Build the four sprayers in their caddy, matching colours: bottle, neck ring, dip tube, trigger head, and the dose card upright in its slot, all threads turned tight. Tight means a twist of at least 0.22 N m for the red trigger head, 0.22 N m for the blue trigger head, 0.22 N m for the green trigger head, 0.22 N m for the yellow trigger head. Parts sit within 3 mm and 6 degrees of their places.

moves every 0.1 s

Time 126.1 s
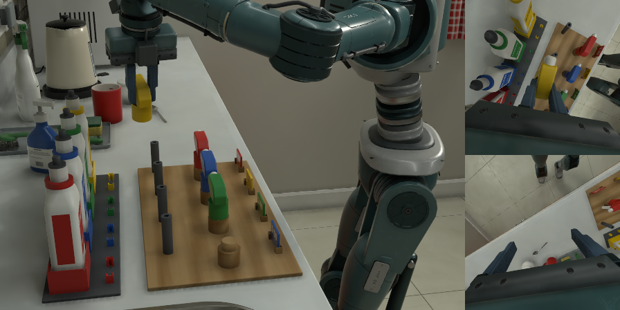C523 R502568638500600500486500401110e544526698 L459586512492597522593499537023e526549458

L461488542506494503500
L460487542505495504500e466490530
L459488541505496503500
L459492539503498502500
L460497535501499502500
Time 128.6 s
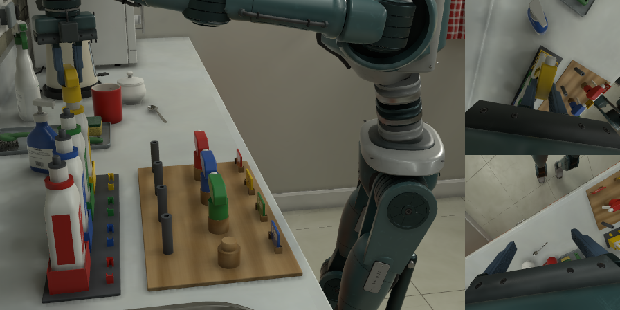C523 R502568639500600500486500401110e544526698 L421588542500600499590500543023e491542517

hold
hold
hold
L500502500
L500504500500503500500
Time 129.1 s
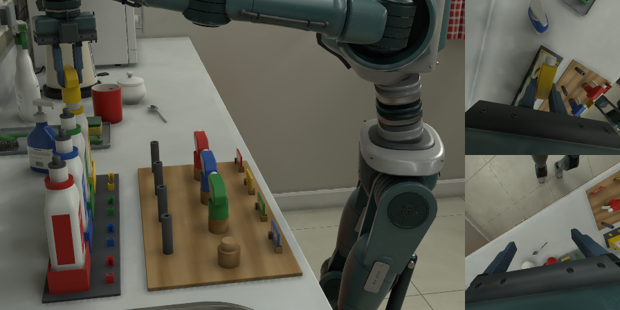C523 R502568638500600500486500401110e544526698 L421588542500600499590501543023e491542517

L500503499500522500500
L500501500500543500500
L500500500500552500500
L500500501500553500500
L500500500500552500500
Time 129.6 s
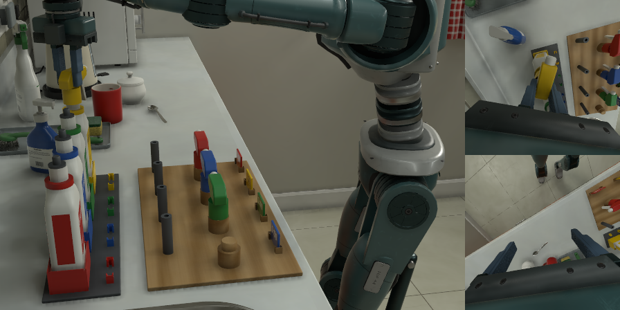C523 R502568638500600500486500401110e544526698 L421589542500600499592500461023e491542517

L500500500500552500500
L501500500500553500500
L501500500500553500500
L500500500500552499500
L500500500500550499500
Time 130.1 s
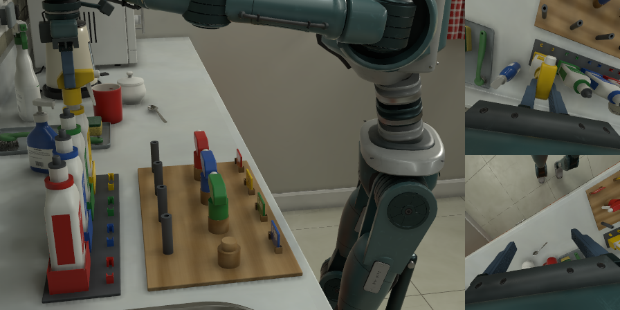C523 R502568638500600500486500401110e544526698 L421589542500600499516499401023e491543517

L501500501499539500500
L501500500500526500527
L501500499500513500500
L500500500500504500500
hold
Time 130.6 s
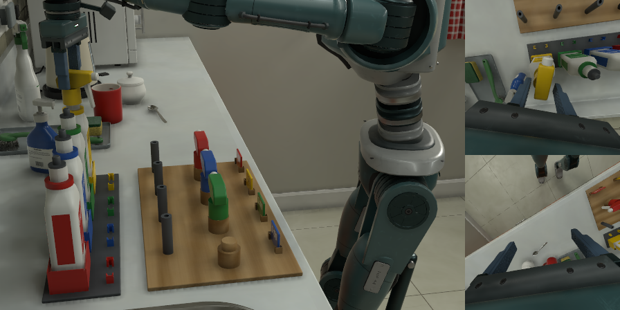C523 R502568638500600500486500401110e544526698 L421589542500600499482499402049e491543516

hold
hold
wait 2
L500489500500493500500
L500479500500483500500
L500479500500467500500
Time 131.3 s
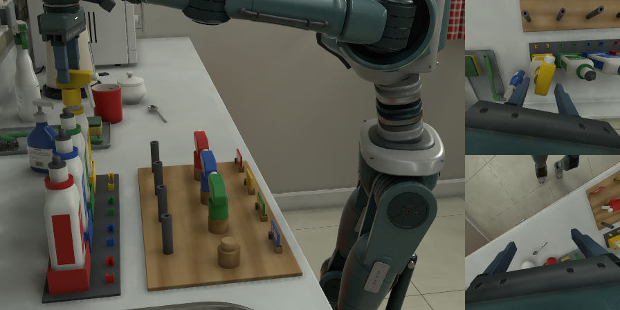C523 R502568638500600500486500401110e544526698 L421584542500600499495499400050e491540518

L501485500500452499500
L500493500500445500500
L500498500500443500500
L500500499500442500500
L500500500500443500500
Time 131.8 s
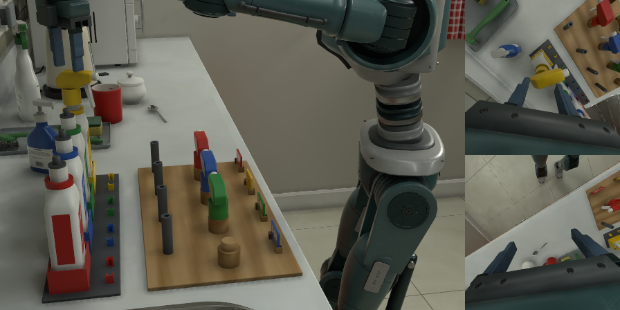C523 R502568638500600500486500401110e544526698 L421580542500600499582499443050e491538520

L500500500500443500500
L500500500500444500500
L500500500500443500500
L500500500500444500500
L500500500500444500500
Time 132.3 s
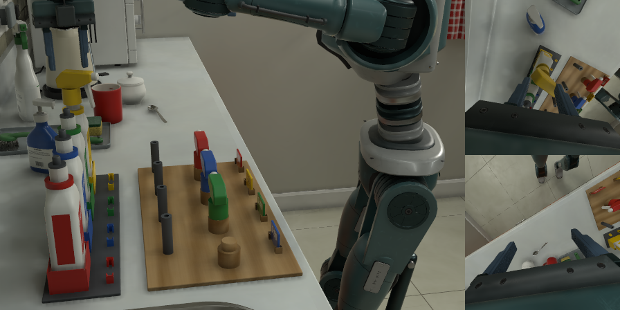C523 R502568638500600500486500401110e544526698 L421580542500600499589500546050e491538520

L500500500500443500500
L500500500500443500500
L500500500500443500500
L500500500500443500500
L500500500500443500500
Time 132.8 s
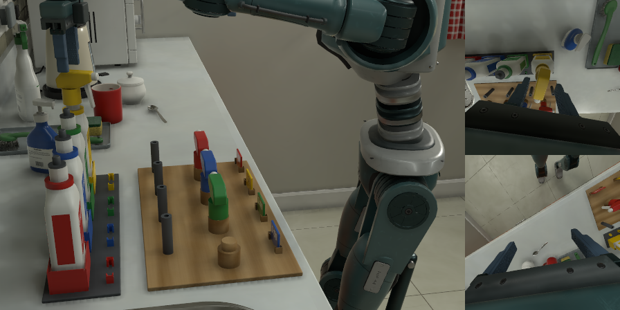C523 R502568638500600500486500401110e544526698 L421580542500600499499501600050e491538520

L500500500500443500500
L500500500500443500500
L500500500500443499500
L500500500500443499500
L500501500500444500500
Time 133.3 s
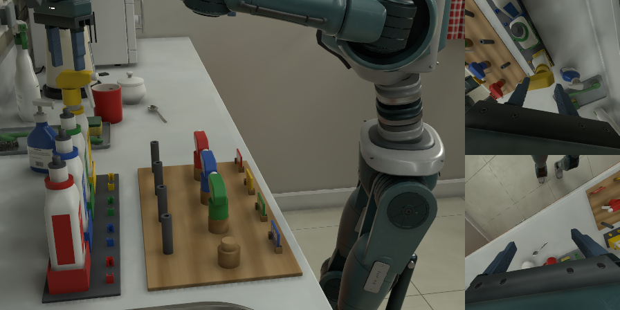C523 R502568638500600500486500401110e544526698 L421580542501600499411501545050e491538521

L500501500500444500500
L500500500500444500500
L500500500500443500500
L500500500500443500500
L500501500500447499500
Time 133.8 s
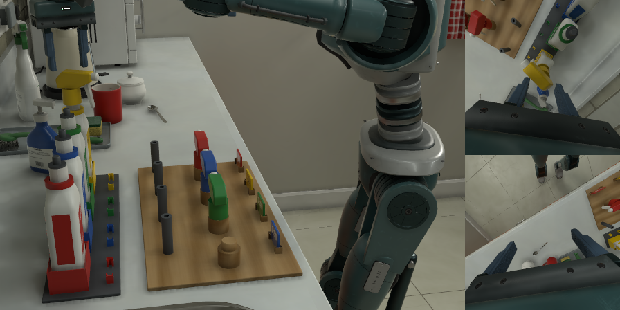C523 R502568638500600500486500401110e544526698 L421580542500600499419499441050e491538520

L501509500500468499500
L501518500500489500500
L500520499
L499517500500500500460
L500509500500500500460
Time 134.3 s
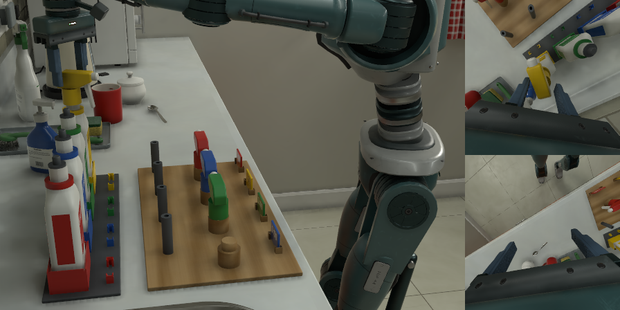C523 R502568638500600500486500401110e544526698 L421588542500600499439499421044e491542517

L500502500500501500460
L500500500500501500464
hold
hold
hold
hold
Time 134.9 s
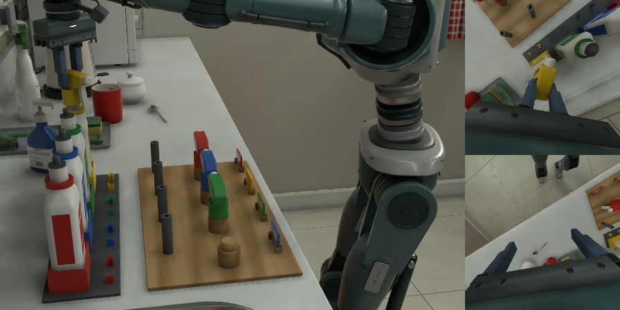C523 R502568638500600500486500401110e544526698 L421589542500600499438499421023e491542517

L500500500500524500500
L500500500500548500500
L500500500500556500500
L500500500501556500500
L500500500501556500500
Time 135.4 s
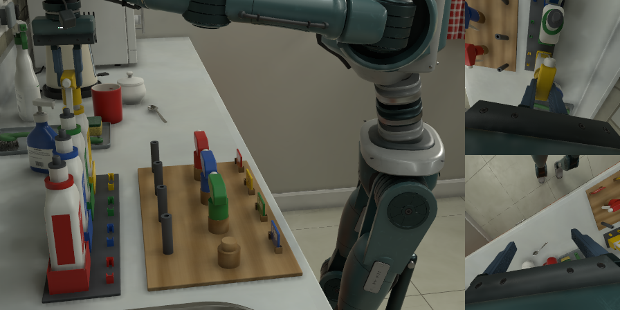C523 R502568638500600500486500401110e544526698 L421589542500600499400500499023e491543517

L501500500500556500500
L501500500500557500500
L500501500500556500500
L500501500500557500500
L501500500500557500500
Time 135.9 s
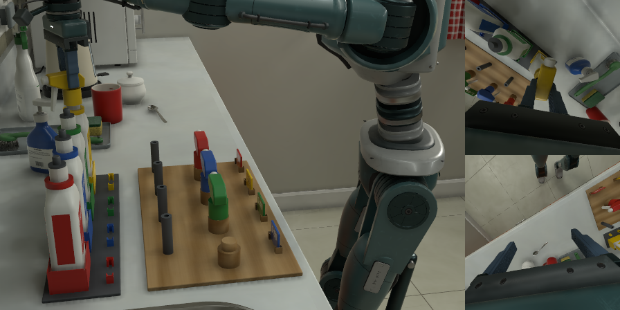C523 R502568638500600500486500401110e544526698 L421589542500600499453501588023e491543517

L500501500500557500500
L500501500500556500500
L500501500500556500500
L500501500500556500500
L500501500500556500500
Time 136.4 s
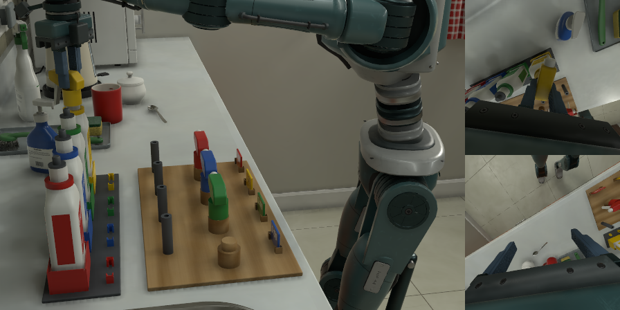C523 R502568638500600500486500401110e544526698 L421589542500600499555501583023e491543516

L500501500500557500500
L500501500500557500500
L500501500500556500500
L500501499500556500500
L500501499500557500500
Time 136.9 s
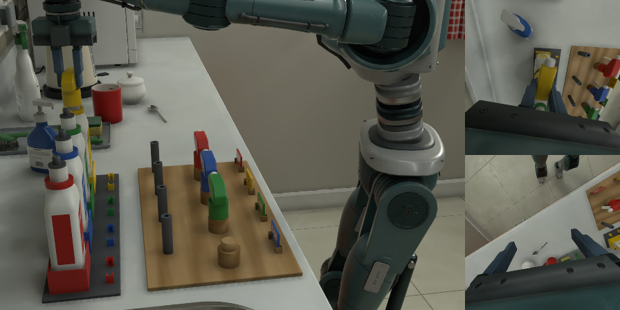C523 R502568638500600500486500401110e544526698 L421589542500600499599500489023e491543517

L500501500500556500500
L500501500499556500500
L500501500499556500500
L500501499500556500500
L500500499500556500500
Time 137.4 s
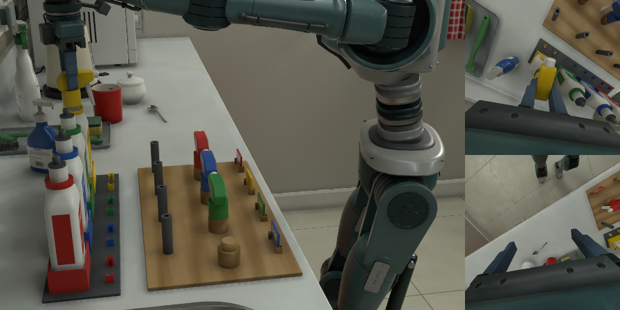C523 R502568638500600500486500401110e544526698 L421589542500600499537499407023e491543517

L500500500500554500500
L500501500500541500500
L500500500500527500527
L500500500500513500500
hold
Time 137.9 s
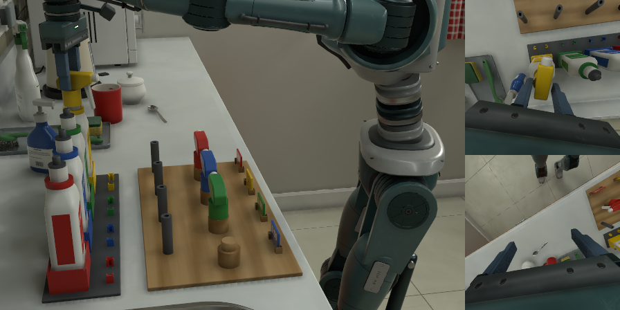C523 R502568638500600500486500401110e544526698 L421589542500600499482499402042e491543517

hold
hold
hold
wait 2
L500489500500493500500
L500479500500484500500
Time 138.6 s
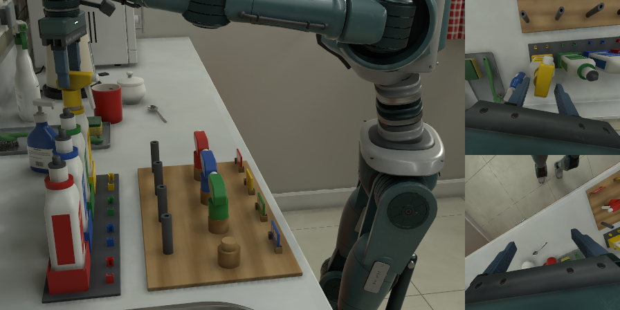C523 R502568638500600500486500401110e544526698 L421586542500600499490499400050e491542517

L500480500500467500500
L500486500500451500500
L500493500500444500500
L500498500500443500500
L500500500500443499500
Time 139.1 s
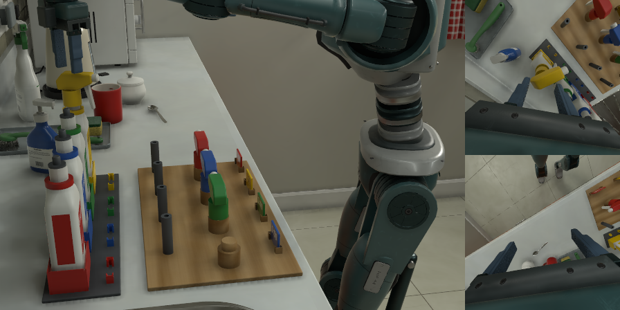C523 R502568638500600500486500401110e544526698 L421581542500600499576499435050e491539519

L500500500500444499500
L500500500500444500500
L500500500500443500500
L500500499500443500500
L500500500500443500500
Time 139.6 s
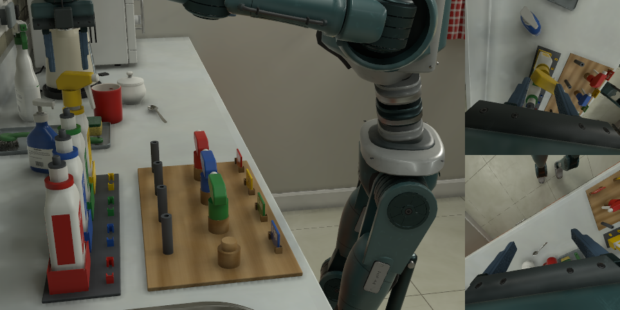C523 R502568638500600500486500401110e544526698 L421581542500600499593500537050e491539520

L500500500500443500500
L500500500500443499500
L500500500500444499500
L500500500500444500500
L500500500499444500500
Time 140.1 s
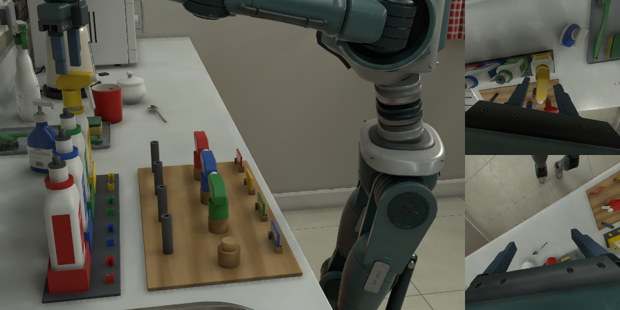C523 R502568638500600500486500401110e544526698 L421581542500600499510501599050e491539520

L500500500500443500500
L500500500500443500500
L500500500500444500500
L500500500500443499500
L500500500500444499500
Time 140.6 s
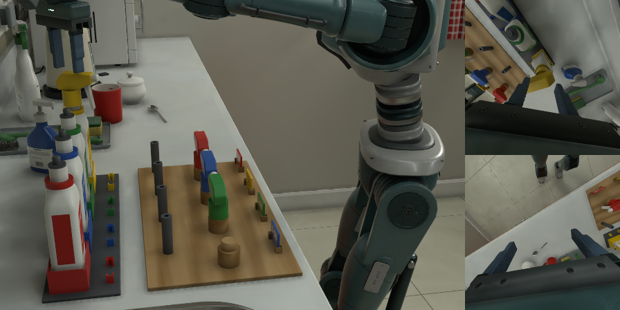C523 R502568638500600500486500401110e544526698 L421581542501600499416501555050e491539520

L500500500500444500500
L500500500500443500500
L500500500500443500500
L500500500500443500500
L500500500500443499500
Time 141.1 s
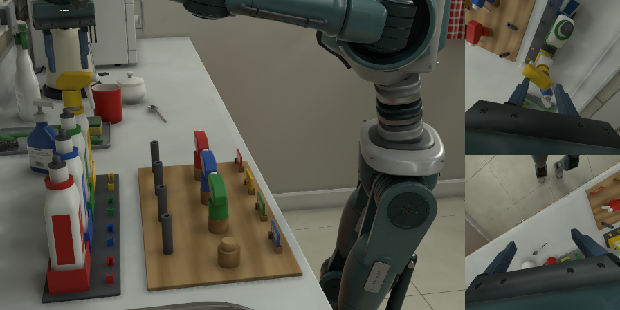C523 R502568638500600500486500401110e544526698 L421581542500600499413499451050e491539519

L500501500500447499500
L501509500500467500500e499500493
L501518500
L500520499
L499517500500500500460
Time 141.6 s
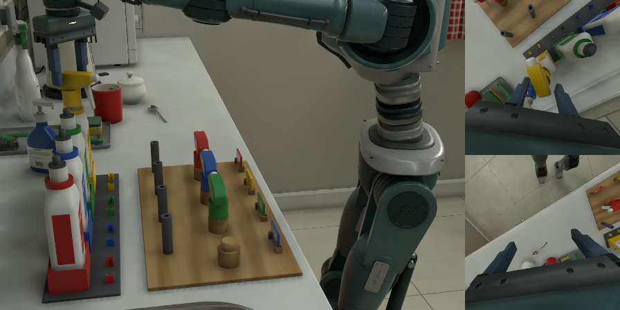C523 R502568638500600500486500401110e544526698 L421588542500600499439499421050e491541517

L500509500500500500460
L500502501500500500460
L500500500500500500490
L500500500500501500490
L500500500500501500490
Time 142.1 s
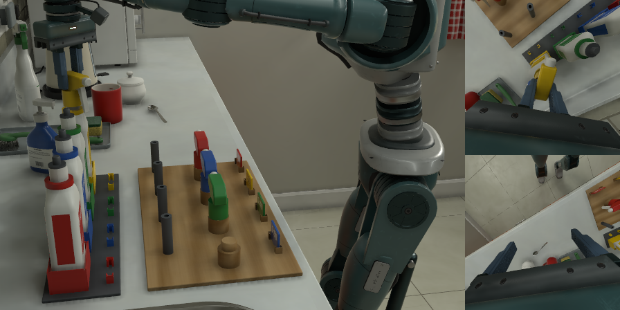C523 R502568638500600500486500401110e544526698 L421590542500600499438499421024e491542516

L500500500500500500476
hold
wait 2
L500500500500523500505
L500500500500546500500
L500500500500554500500
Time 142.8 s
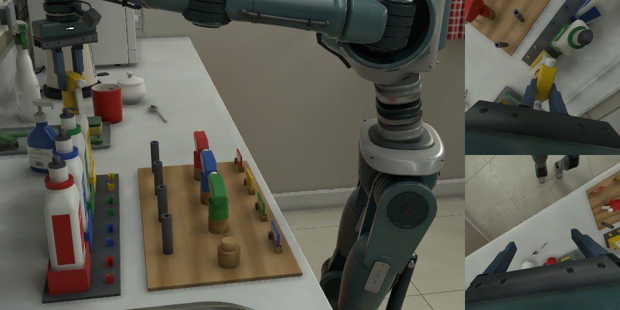C523 R502568638500600500486500401110e544526698 L421590542500600499415500447023e491542516

L500500500500554500500
L500500500500555500500
L500500500500555500500
L500500500500554500500
L501500500500554500500
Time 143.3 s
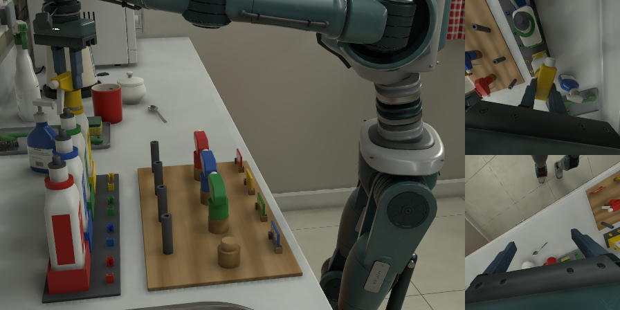C523 R502568638500600500486500401110e544526698 L421590542500600499412501547023e491542517

L501500500500555500500
L500500500500555500500
L500501500500555500500
L500501500500554500500
L500501500500555500500
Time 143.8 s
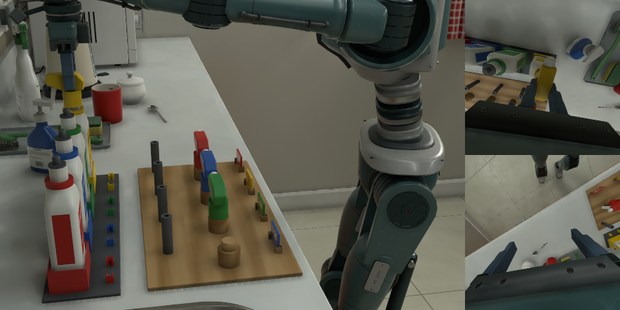C523 R502568638500600500486500401110e544526698 L421590542500600499497501600023e491543516

L500501500500554500500
L500501500500554500500
L500501500500553500500
L500501500500545500500
L500500499500537500500
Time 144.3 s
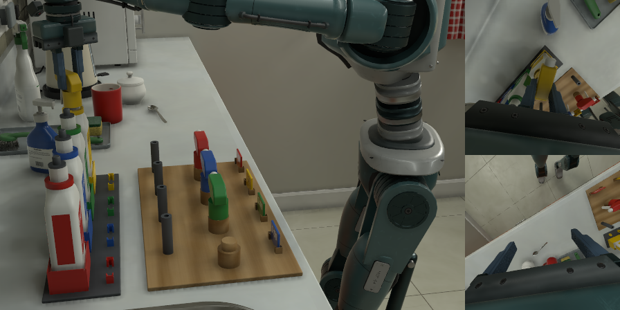C523 R502568638500600500486500401110e544526698 L421590542500600499581501558023e491543516

L500500499500532500500
L500500500500528500500
L500500500500527500500
L500500500500525500500
L500500500500516500500
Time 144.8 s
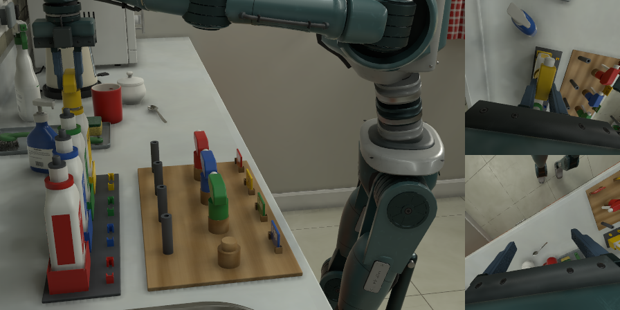C523 R502568638500600500486500401110e544526698 L421590542500600499600500509025e491543516

L500500500500507500505
hold
hold
hold
hold
L500500500500501500519
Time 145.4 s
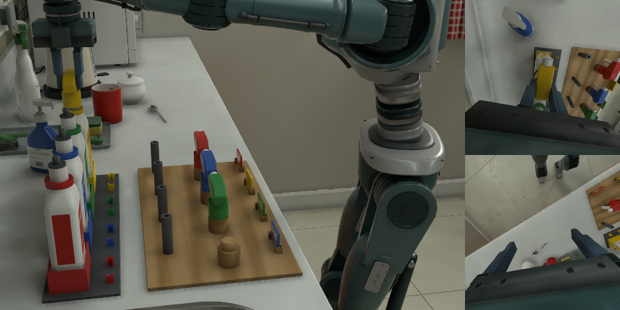C523 R502568638500600500486500401110e544526698 L421590542500600499600500504025e491543516

hold
hold
hold
hold
hold
L500487500
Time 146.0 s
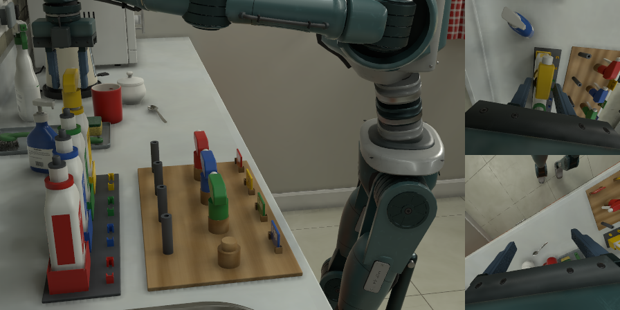C523 R502568638500600500486500401110e544526698 L421590542500600499600500503044e491543516

L501475500
L504472498
L507476495
L515485489
L525493484
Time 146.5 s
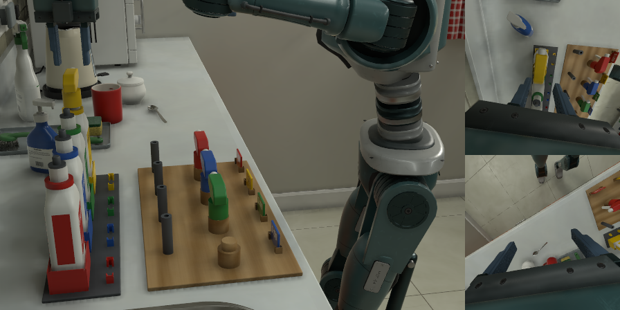C523 R502568638500600500486500401110e544526698 L425578540500600499600500503044e492537511

L534500479
L541506476500499499500
L545511474500497499500
L548516472500496499500
L548521471500496499500e533510450
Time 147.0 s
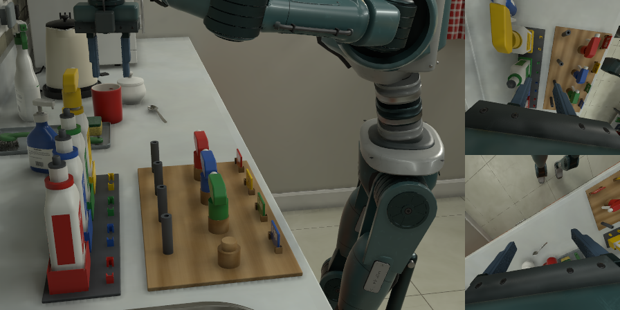C523 R502568638500600500486500401110e544526698 L447582526500600499600500507044e504541480

L547526471500496499500
L544529471500495499500
L543533471500495499500
L542534472500496499500
L543534472500497499500
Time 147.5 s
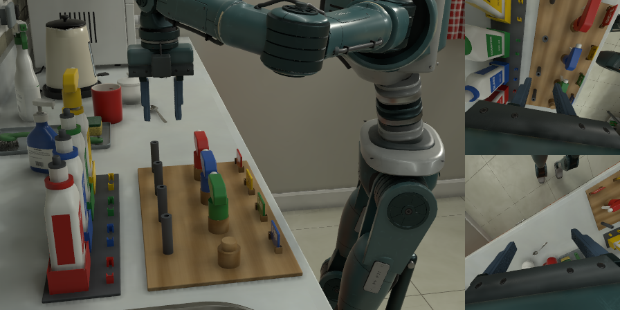C523 R502568638500600500486500401110e544526698 L472598511500600499599500515044e525549458

L542534473500498499500
L541534474
L536530477
L528522482
L518515488
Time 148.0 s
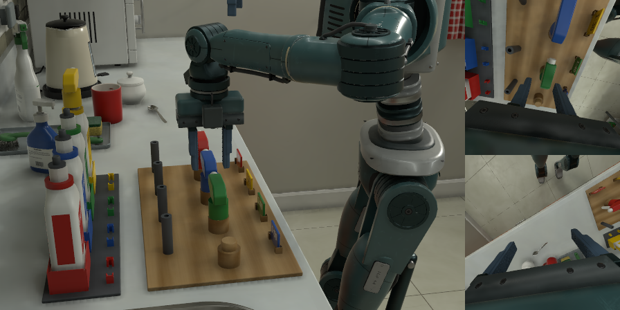C523 R502568638500600500486500401110e544526698 L493614498501600499599499516044e548553448

L507506495
L502501499500499500500
L500500501
hold
L500504500
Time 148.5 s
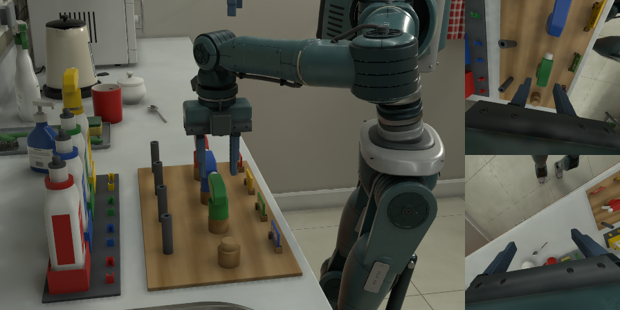C523 R502568638500600500486500401110e544526698 L495616496501600499599500517044e550554447

L500512501
L500519501
L500522501
L500520500
L500514500
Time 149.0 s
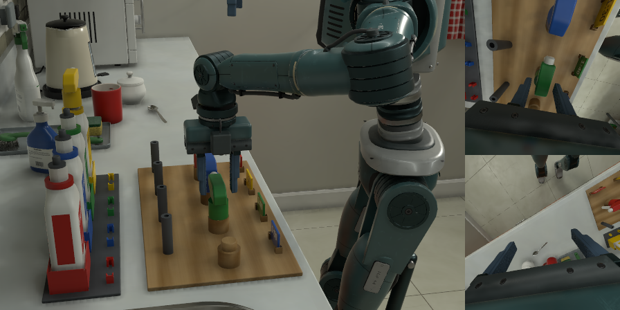C523 R502568638500600500486500401110e544526698 L495625497501600499599499517044e548555448

L500507500
hold
hold
L500500500501500500460
L500500500501500500460
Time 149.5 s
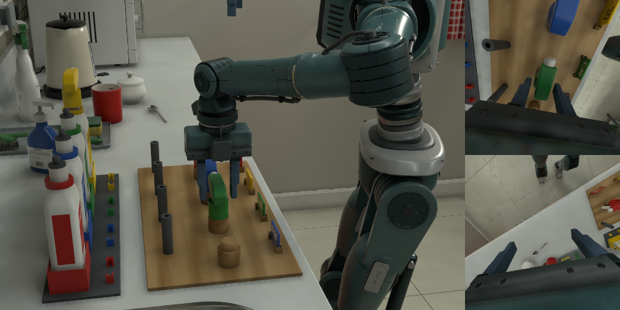C523 R502568638500600500486500401110e544526698 L495627497501600500599499517044e548555448

L500500500500500500460
hold
hold
L500500500500500500462
hold
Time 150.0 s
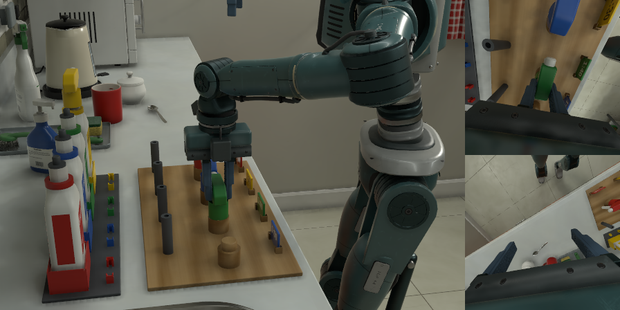C523 R502568638500600500486500401110e544526698 L495627497501600500599499517024e548555448

hold
hold
hold
L500487500
L500474500
L498462500501500500500
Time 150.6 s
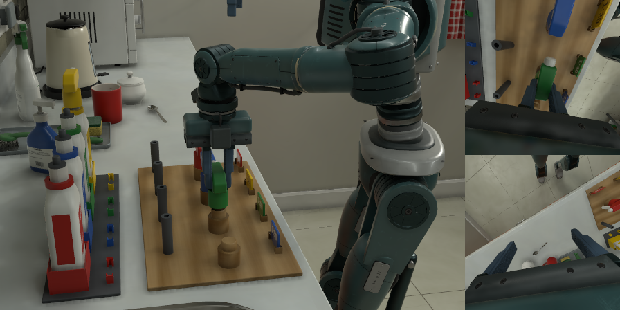C523 R502568638500600500486500401110e544526698 L495620497501600500599499517023e549554447

L493455501502498500500
L482453505504496501500
L470455508506495501500
Re500499500 L460460511507494501500e470490510
L453466514508494502500
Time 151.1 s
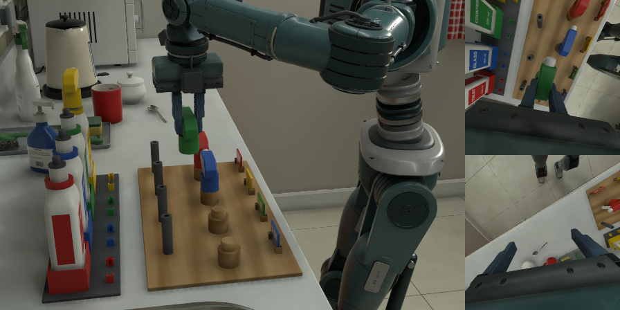C523 R502568638500600501486500401110e544526698 L479595501498599510597499526023e542551450

L449471515508493503500
L449475516508492503500
L447475516509492504500
L445477516508493504500
L445483514507494504500
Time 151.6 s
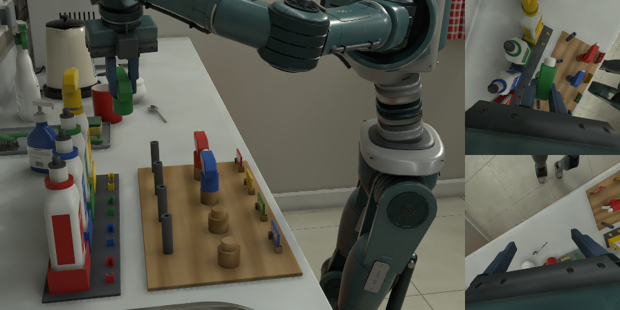C523 R502568638500600501486500401110e544526698 L450582509491596525592499539023e522546461

L446490513506495504500e468493528
L457499510504496503500e475495524
L469504506502497502500
L484505502
L495503500
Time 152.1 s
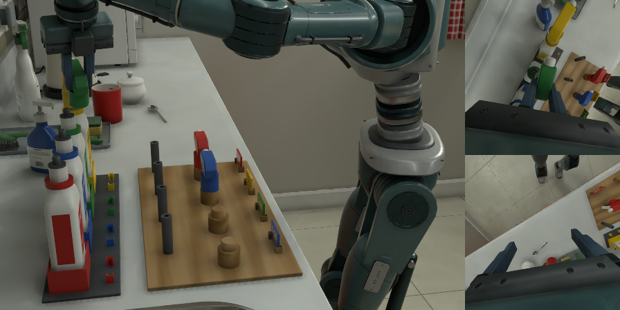C523 R502568638500600500486500401110e544526698 L433581513486595529590500543023e509545472

hold
hold
hold
hold
L493501497
L487504494
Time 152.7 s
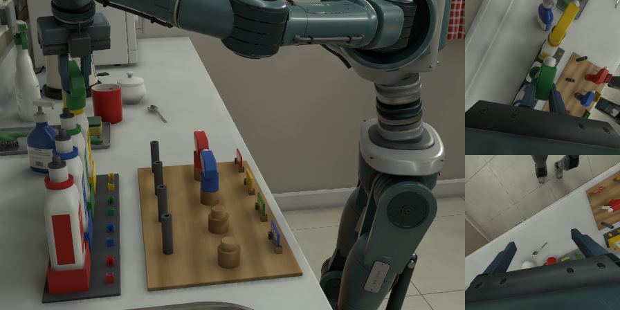C523 R502568638500600500486500401110e544526698 L431582512486595529590500543023e508545473

L488508495
L492511497
L497510498
L499508500
L498504503
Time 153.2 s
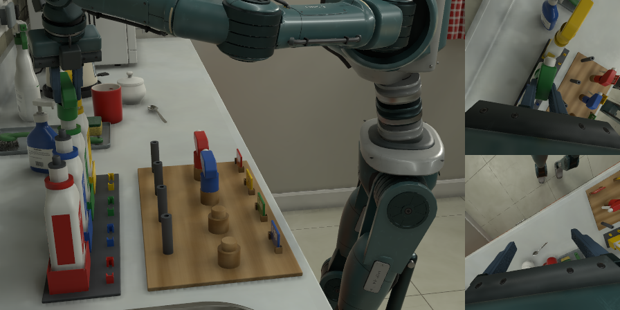C523 R502568638500600500486500401110e544526698 L428587511486595529590500543023e507546475

L498502505498500499500
L497501506491500496500
L497501506485500493500
L497502506481500491500
L498504505481500491500
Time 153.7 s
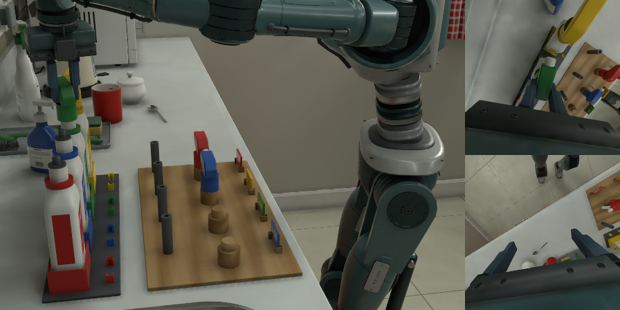C523 R502568638500600500486500401110e544526698 L426587514497600506590500543023e500543487

L499502503488500495500
hold
hold
hold
hold
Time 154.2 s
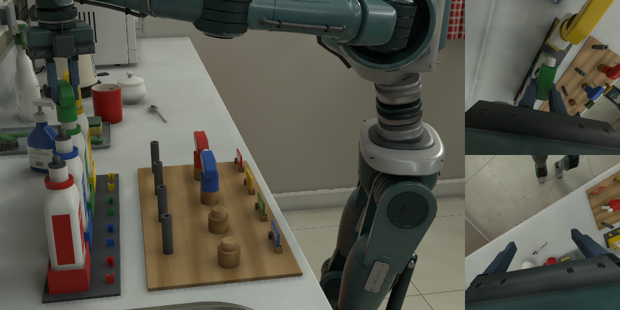C523 R502568638500600500486500401110e544526698 L426588514500600499590500543023e497542493

L500502500
L500504500500503500500
L500503500500522500500
L500501500500542500500
L499501500500550500500
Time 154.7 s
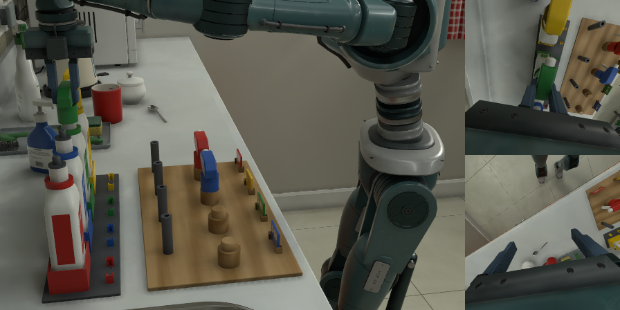C523 R502568638500600500486500401110e544526698 L426589514500600499600500502023e497542493

L499501500500551500500
L500500500500552500500
L500500500500551500500
L500500500500551500500
L500500500500551500500
